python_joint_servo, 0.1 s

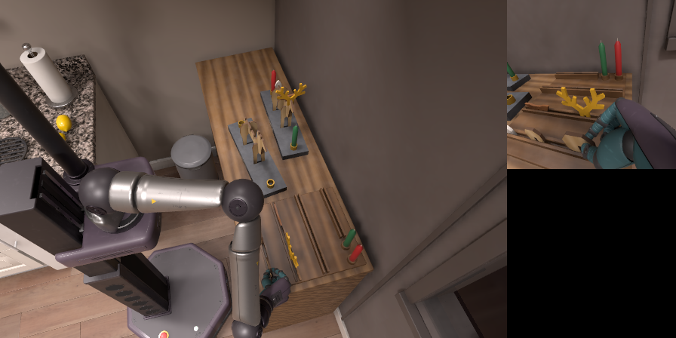R joints 20 85 -42 88 -73 -94 81, 445 -189 68, -3 72 -69, 100 3 0, 0, tips 15 37 124, 17 53 125, 6 43 71, -10 40 63, -21 40 57. Torso joints 875. Base. Camera 364 -481 1142, 8 54 -84, 98 -21 -4
arm.servo_j([0.354, 1.485, -0.733, 1.544, -1.274, -1.639, 1.411])
arm.gripper.move(0.000)
arm.move_thumb(0.015, 0.037, 0.124)
arm.move_index(0.017, 0.053, 0.125)
arm.move_middle(0.006, 0.043, 0.071)
arm.move_ring(-0.010, 0.040, 0.063)
arm.move_little(-0.021, 0.040, 0.057)
torso.move(0.875)
base.move(0.000, 0.000, 0.000)

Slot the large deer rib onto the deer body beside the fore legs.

arm.servo_j([0.295, 1.394, -0.767, 1.661, -1.272, -1.667, 1.420])
arm.move_thumb(0.016, 0.045, 0.121)
arm.move_index(0.018, 0.046, 0.122)
arm.move_middle(0.006, 0.043, 0.069)
arm.move_ring(-0.010, 0.040, 0.060)
arm.move_little(-0.021, 0.040, 0.054)
torso.move(0.876)
